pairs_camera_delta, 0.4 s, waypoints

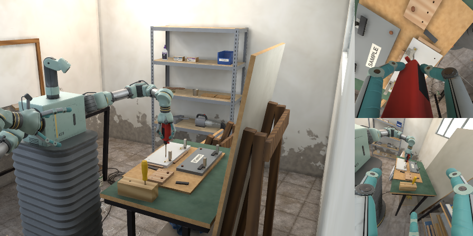R -458 21 1275, 60 7 79, 73 36 -59, 142, tips 0 -82 147, 71 41 147, -71 41 147. L -69 106 1945, 0 96 29, -82 17 -55, 38, tips 0 23 145, 26 -15 145, -25 -14 146. Base. Camera 859, 1 -96 -29

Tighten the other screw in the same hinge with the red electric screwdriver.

R: position x=+0 y=+0 z=+0 rotation rx=-0.1 ry=+0.0 rz=+0.0 | L: position x=+14 y=-21 z=+23 rotation rx=+1.1 ry=+11.1 rz=+2.0 grip=-15 thumb thumb_x=+0 thumb_y=-18 thumb_z=-8 index index_x=-34 index_y=+11 index_z=-18 middle middle_x=+34 middle_y=+17 middle_z=-21 | base forward=+0 left=+0 turn_left=+0.0
